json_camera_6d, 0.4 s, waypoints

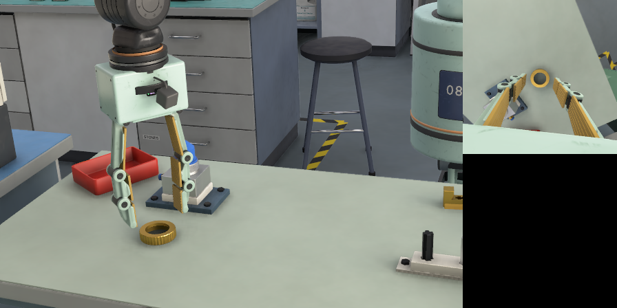R -126 82 1264, 6 92 38, -87 23 -43, 78. Camera 608, -6 -92 -38
{"arm": {"position": [-0.126, 0.082, 1.264], "rotation": [0.485, 0.306, -0.819, -0.872, 0.235, -0.429], "gripper": 0.078}}

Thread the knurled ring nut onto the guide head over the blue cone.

{"arm": {"position": [-0.123, 0.112, 1.276], "rotation": [0.485, 0.306, -0.819, -0.872, 0.235, -0.429], "gripper": 0.078}}
